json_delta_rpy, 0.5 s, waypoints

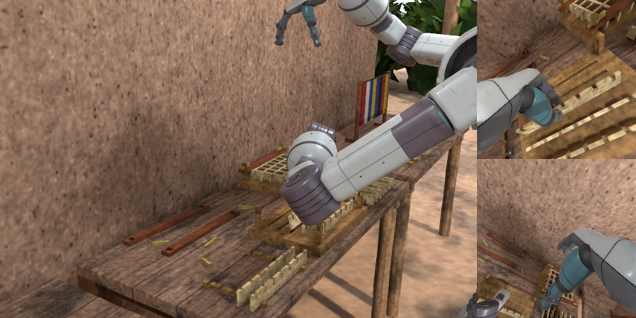R 683 -121 620, 0 0 -100, 100 0 0, 119, tips 21 -14 152, 30 130 154, 6 130 155. L 588 -44 84, -30 0 -95, -95 -2 30, 3, tips 21 -45 153, 30 -68 154, 5 -69 154. Base. Camera -139 1441 754, 54 -79 -30, -83 -56 0

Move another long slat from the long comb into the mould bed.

{"right": {"position": {"x": 0.0, "y": 0.0, "z": 0.3}}, "left": {"position": {"x": 1.2, "y": -0.7, "z": -13.4}, "rotation": {"roll": -0.7, "pitch": -0.2, "yaw": -0.7}, "grip": 0.00, "thumb": {"thumb_x": 0.7, "thumb_y": -10.3, "thumb_z": -3.4}, "index": {"index_x": -0.5, "index_y": 7.5, "index_z": -2.9}, "middle": {"middle_x": 0.3, "middle_y": 4.4, "middle_z": -2.0}}, "base": {"forward": 0.1, "left": -0.1, "turn_left": 0.0}}
